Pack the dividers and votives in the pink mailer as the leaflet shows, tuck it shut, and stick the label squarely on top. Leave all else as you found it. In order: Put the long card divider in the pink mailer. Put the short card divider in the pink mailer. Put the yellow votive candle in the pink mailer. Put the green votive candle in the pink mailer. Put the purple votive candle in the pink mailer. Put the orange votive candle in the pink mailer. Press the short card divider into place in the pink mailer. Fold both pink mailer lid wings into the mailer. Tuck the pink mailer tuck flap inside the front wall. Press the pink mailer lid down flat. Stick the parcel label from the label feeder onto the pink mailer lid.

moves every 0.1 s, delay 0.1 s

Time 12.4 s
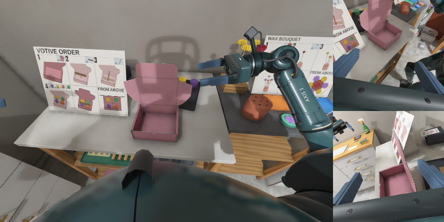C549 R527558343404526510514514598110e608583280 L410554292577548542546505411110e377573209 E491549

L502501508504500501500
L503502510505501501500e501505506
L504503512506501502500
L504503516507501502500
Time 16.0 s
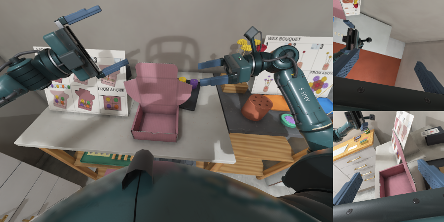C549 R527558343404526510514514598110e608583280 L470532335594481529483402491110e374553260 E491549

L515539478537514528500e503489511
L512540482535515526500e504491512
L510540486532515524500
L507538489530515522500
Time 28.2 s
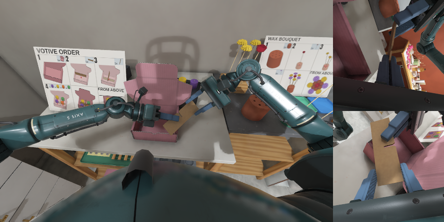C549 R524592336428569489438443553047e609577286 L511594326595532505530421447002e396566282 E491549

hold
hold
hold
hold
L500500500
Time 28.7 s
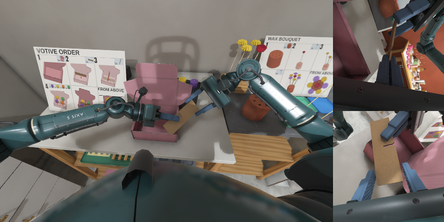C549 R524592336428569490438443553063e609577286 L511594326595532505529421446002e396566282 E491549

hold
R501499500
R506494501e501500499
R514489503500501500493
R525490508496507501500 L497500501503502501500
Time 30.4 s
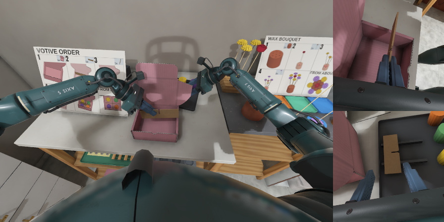C549 R520605376432571520528499596057e592579300 L486600338567574495493499400002e397554287 E491549

hold
R499500500 L500500500500500500500
hold
R500501500 L500501500
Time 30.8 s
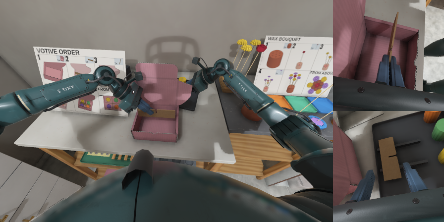C549 R519606377433571521530500595057e591579300 L485600339567574495492500400002e396554288 E491549

R498508500 L500506501
R496516500 L500513501e501502500
R494526501 L500520500
R494531501 L499525500
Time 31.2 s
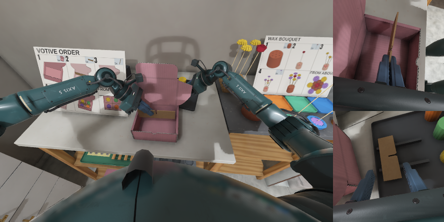C549 R518612377433571521530500595057e589582300 L485605339567574495492500400002e397555288 E491549

R496529500 L500527500
R498522500 L500525500
R500515500 L500520500
R500509500500500500486 L500515500
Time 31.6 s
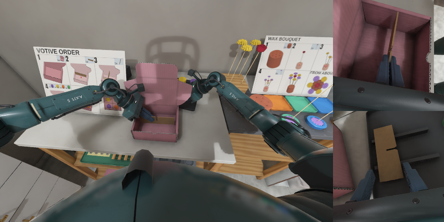C549 R517622377433571521530500595057e587585298 L485616339567574495492500400002e399561287 E491549

R499506499 L500510500
L500507501
hold
R499503500500500499493
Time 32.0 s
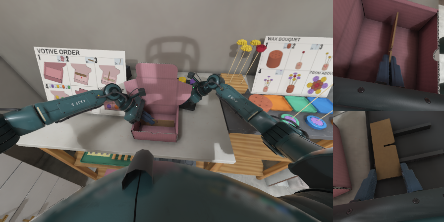C549 R516623377432570521530500595047e587585299 L485618340566575495492500400002e400561288 E491549

hold
hold
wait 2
L499504500500500499510
L499504500500500499507
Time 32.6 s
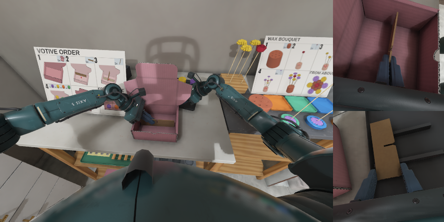C549 R516623377432571521530500595047e587585298 L485619340566575495492500400010e400561287 E491549

hold
L501500501
R500498500
R500490500
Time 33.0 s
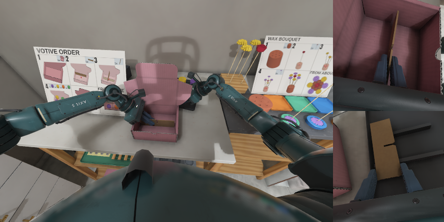C549 R517623377433571521530500595047e587585298 L485619340566575495492500400008e400562287 E491549

R504478498500500500500 L500499500500500500512
R512470494499500501500e513494497
R526472488498499503500
R541482481497498504500
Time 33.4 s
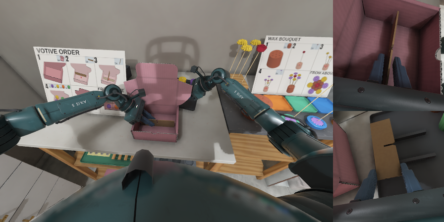C549 R522612374432570520530502595047e593582297 L485619340566575495492500400020e400562287 E491549

R551488477497497504500 L500497500500500500510
R555490475496496504500 L500492500
R555490474496496505500 L500482500
R555490474496497505500 L500472500
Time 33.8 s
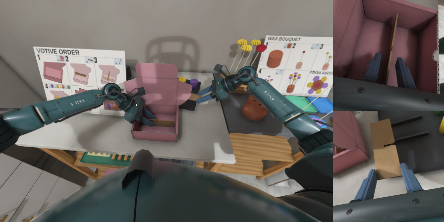C549 R545607363427566514525508596047e609578285 L485615339567574495492500400030e399560287 E491549

R550489470494496506500 L504465497504501501520
R541488463492494509500 L511463492510502503500
R521486456490492513500e516494476 L519464486517503506500
R495484450487490516500 L526467481524504509500
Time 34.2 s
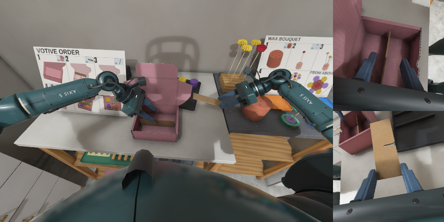C549 R561601348418557501516521596047e619572274 L490599336563578505489515402050e396550288 E491549

R474483449485488518500 L530468479528505510500
R462483452485488518500 L531468479528506509500
R462486460487490516500 L531468479528506509500
R471490471491493512500 L532467479528506510500
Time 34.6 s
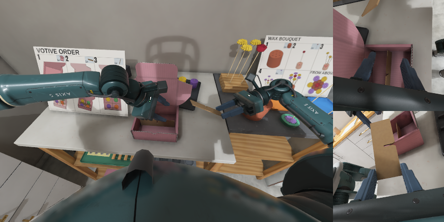C549 R546593327408531476491543590047e619576268 L505583325552577537475555420050e401537293 E491549

R483494483494496507500 L533470481528505509500
R493497493497498503500 L535479483528505509500
L533491486525505508500e551489518
L529503491519504506500e544496514
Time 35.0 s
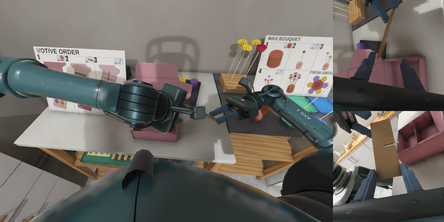C549 R543592324407526473487546588047e618578268 L520575318546565561461576448050e420529302 E491549

L520507496511502503500
hold
L501501500501500500500
hold
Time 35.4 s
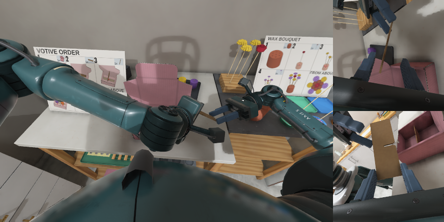C549 R543593324407526473487546588047e618578268 L523578318545561565459579454050e428531304 E491549

hold
L501501506499500502486
L502503513499501504468
L506507515
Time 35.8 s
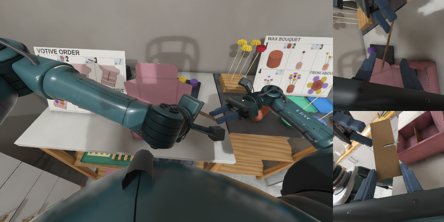C549 R543593324407526473487546588047e618578268 L524579321544563564456577454034e428530304 E491549

L507510513500500502500
L506510510500500501500
L504507506500500500480
L502503503
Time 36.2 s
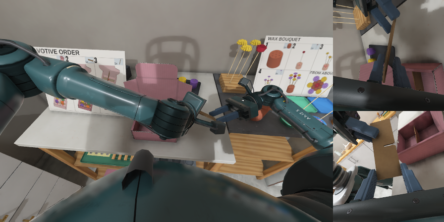C549 R543593324407526473487546588047e618578268 L526582325543564564456577454005e430532304 E491549

hold
hold
R500500500501500500517
hold
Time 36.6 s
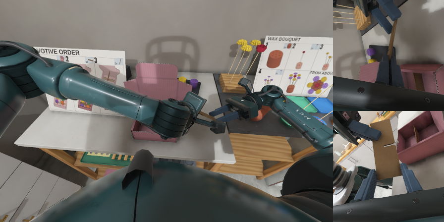C549 R543593324407526473487546588050e618578268 L526582325543563564456577454002e430532304 E491549

hold
R500500500
R501499501
R509497503
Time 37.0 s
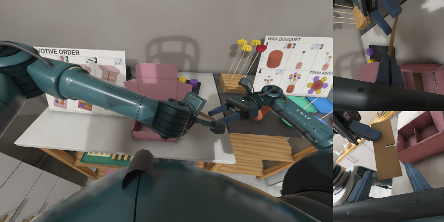C549 R544592324407526473487545588064e618578268 L526582325543564564456577454002e431532304 E491549

R516496508500501500500 L499500500
R513498523501506497500 L495502501499496497500
R504501539502512492503 L489505503497492494500
R492506553503517488500 L478510505494484489500
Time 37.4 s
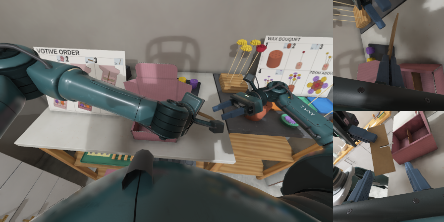C549 R548592336407534485501544590067e618576271 L523584326542563566465578448002e428534304 E491549

R483509562504521486500 L469514507492477485500
R480510567504523485500 L463517509491473482500
R480510568505524484500 L461518509491472481500
R481510567505524484500 L460519508490471481500e472530485
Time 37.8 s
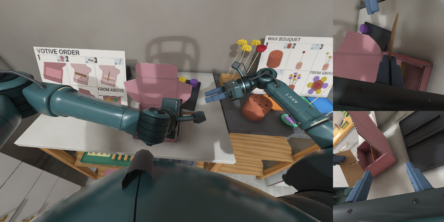C549 R541596361415552513535536587067e611577284 L509590329533562571504574433002e417548300 E491549

R481509567505524484500 L461518508490471481500e473528483
R482508567505524484500 L465517507490471481500e478526483
R482508567505524484500 L470515506490471481500
R483508565505523484500 L478510505490471481500
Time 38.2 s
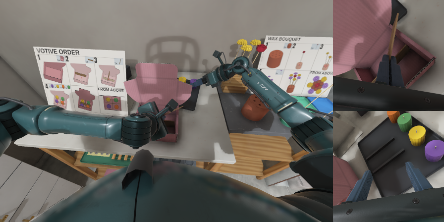C549 R533600390439567542569518570067e598574300 L493597332520566572553555435002e407559293 E491549

R485507561505522485500 L485507503490470481500
R488505548505518489500 L492504500490470481500
R492503531504512492500 L497502499490471481500
R497501515502506495500 L498502499490472481500e511515498
